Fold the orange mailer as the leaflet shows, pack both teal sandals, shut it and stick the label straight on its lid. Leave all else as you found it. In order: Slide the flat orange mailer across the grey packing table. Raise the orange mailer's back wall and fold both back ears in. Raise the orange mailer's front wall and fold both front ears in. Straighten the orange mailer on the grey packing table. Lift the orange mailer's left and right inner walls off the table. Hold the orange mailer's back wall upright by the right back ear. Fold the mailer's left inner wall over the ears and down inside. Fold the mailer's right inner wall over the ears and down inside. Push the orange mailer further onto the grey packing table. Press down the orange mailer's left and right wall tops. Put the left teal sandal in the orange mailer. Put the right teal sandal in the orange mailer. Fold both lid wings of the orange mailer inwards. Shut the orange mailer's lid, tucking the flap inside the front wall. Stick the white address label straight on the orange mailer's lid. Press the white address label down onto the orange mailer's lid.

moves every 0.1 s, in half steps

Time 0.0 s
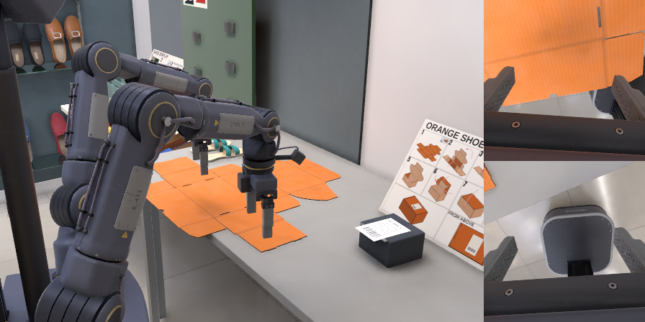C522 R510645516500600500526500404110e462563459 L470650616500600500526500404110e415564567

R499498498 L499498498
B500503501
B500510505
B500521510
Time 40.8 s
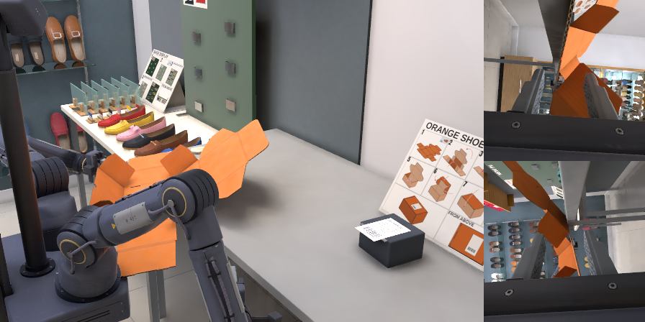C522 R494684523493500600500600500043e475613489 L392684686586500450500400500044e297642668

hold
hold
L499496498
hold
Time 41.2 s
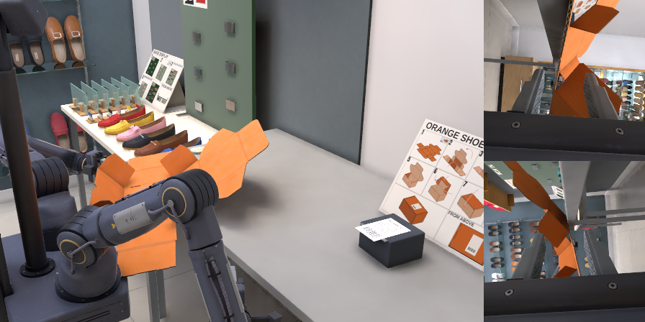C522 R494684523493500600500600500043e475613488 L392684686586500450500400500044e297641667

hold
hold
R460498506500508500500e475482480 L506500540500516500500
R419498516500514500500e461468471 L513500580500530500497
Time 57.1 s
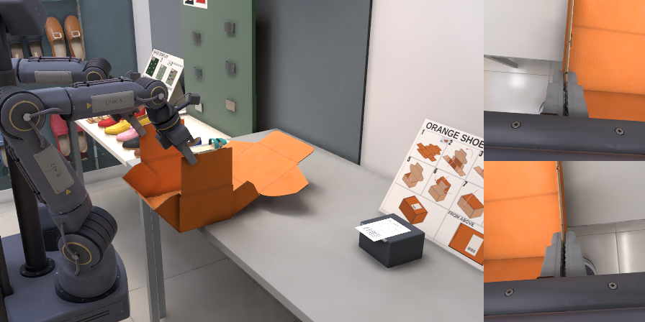C522 R467631580539588528552505414002e389576508 L427633638543587525553498415002e321581628

R460504564474498482500 L534498446526500522500
R476508539485498490500 L523500467515500514500
R492506511499498498500 L510502485
R518504474513498507500
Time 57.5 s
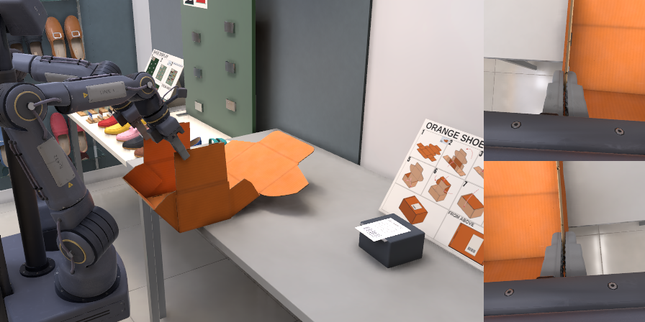C522 R463632587544588519551492415002e387575516 L430633632536586535552512415002e334577632

R532504450520498512500
R526506460515498510500 L499500498
hold
hold
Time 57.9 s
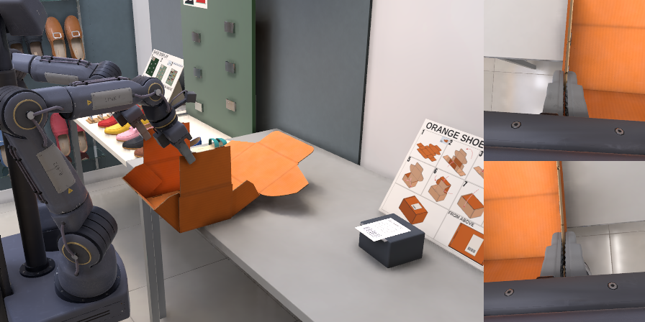C522 R467631580540588527552503415002e390575508 L430633632536587534552512415002e334577632

hold
R516508475515500510500
R532512450529498518500
R539516439535498522500
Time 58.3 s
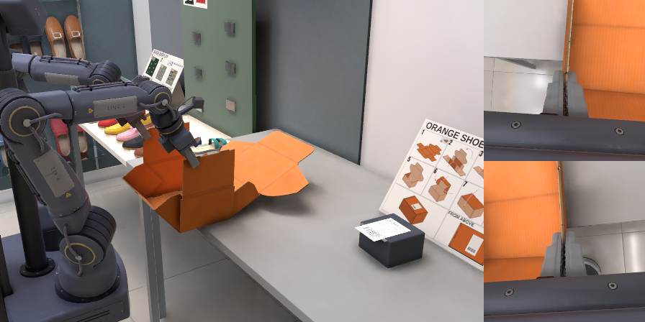C522 R471633573533586539552518416002e391576503 L430633632536587534552512415002e333577632

R538520442532500521500
R536524445531500522500e524498486
R536528445532500521500e530496492
R534532446532500521500e541494495
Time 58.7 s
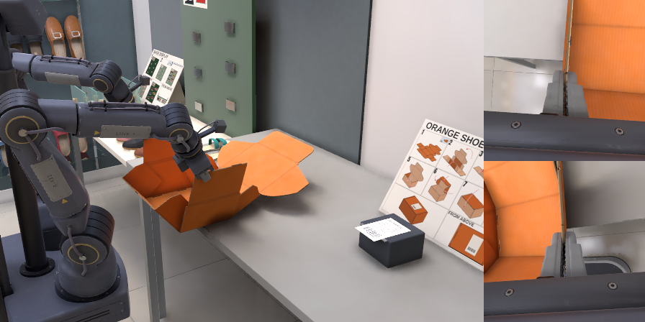C522 R478636563522580556548541422002e395576499 L430633632536587534552511415002e334577632

R532536447532500521500e552494498
R530538451532500521500
R527538455527498519528
R518526471517498514500
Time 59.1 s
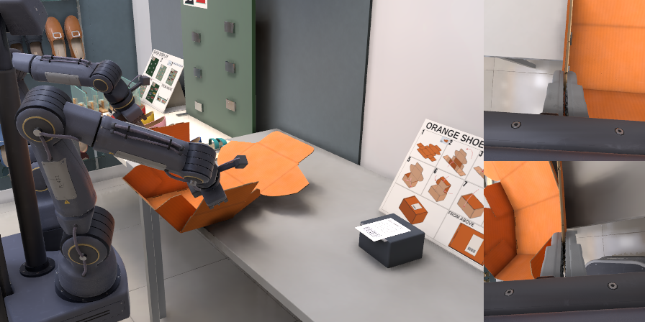C522 R485645552510566574540566436002e407575499 L430633632536587534552511415002e334577632

hold
hold
hold
hold
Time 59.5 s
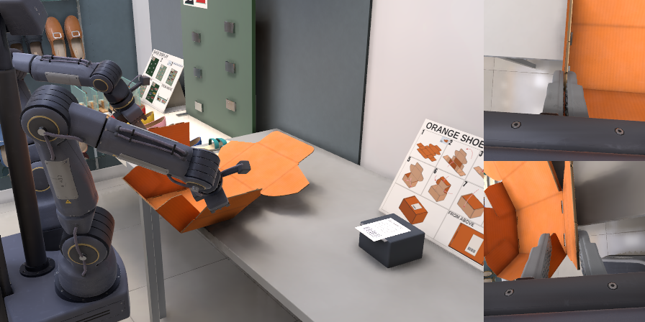C522 R485645552509565575539567437030e409575499 L430633632536587534552511415002e334577632

hold
hold
R500494496498498501507
R507468480495492503500
R519442469490484506503
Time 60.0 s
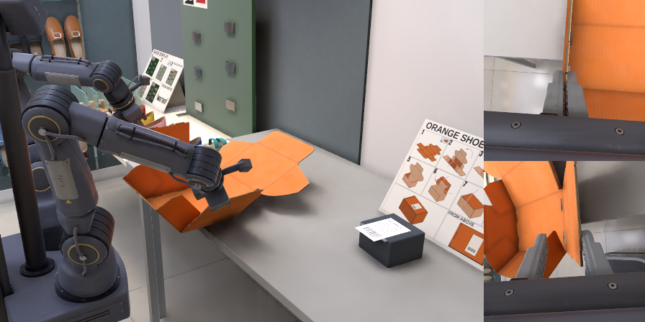C522 R486643550506567574540566437037e410575499 L430633632536587534552511416002e334577632

R541442495483470510500
R557456537478460514503
R565472562475454516500
R561482571475454516500
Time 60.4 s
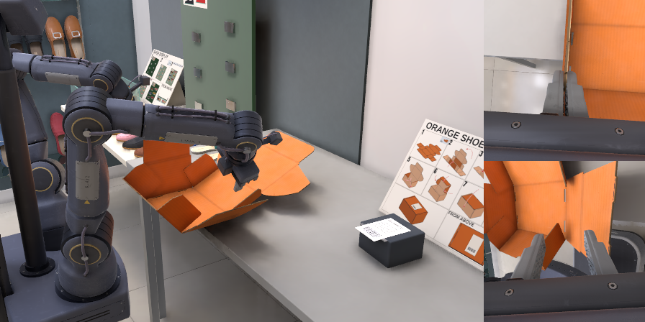C522 R497633554482576562551561439043e432577501 L430633632536587534552511416002e334577632

R544508586477456515500
R523534595480460514500
R513550601481464511500
R509556598484470509500
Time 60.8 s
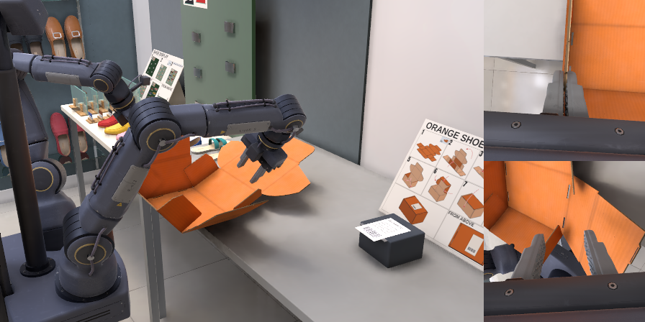C522 R504638573458582540562558446043e459586515 L430633632536587534552511415002e334577632

R519564595488478507500
R532570590491484505500
R544572583
R547568572
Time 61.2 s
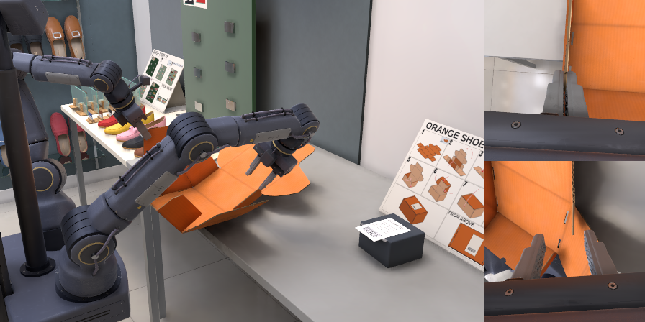C522 R511653592450582528566557451043e475600533 L430633632536587534552511415002e334577632

R533544546
R511514515
hold
hold
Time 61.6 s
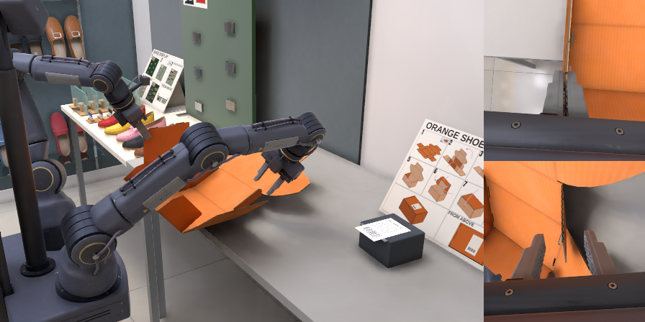C522 R515659598450582528566557450043e479607539 L430633632536587534552511415002e334577632

hold
hold
R499496498
hold
hold
